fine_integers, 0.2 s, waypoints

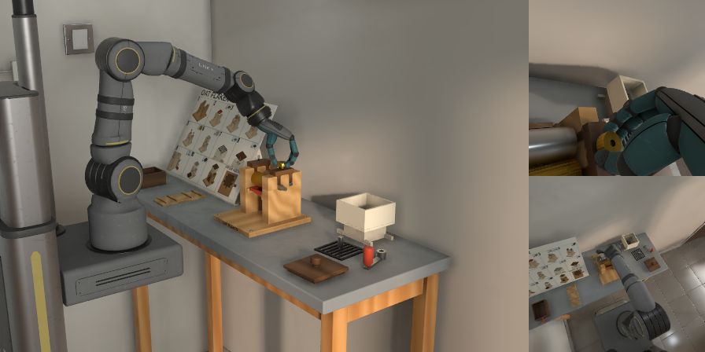R 472 -70 164, 0 1 -100, 69 -73 -1, 17, tips 13 25 104, 21 54 105, 6 56 105. Base. Camera -492 -1412 610, 54 79 -28, 83 -56 -1
47225,-6960,16441,-29077,-11541,-88,1743,1305,2510,10373,2058,5435,10483,556,5590,10536,0,0,0

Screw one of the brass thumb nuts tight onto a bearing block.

47257,-7177,16517,-31283,-2818,79,250,1432,3867,9921,1902,4665,10244,507,4628,10197,5,-5,1
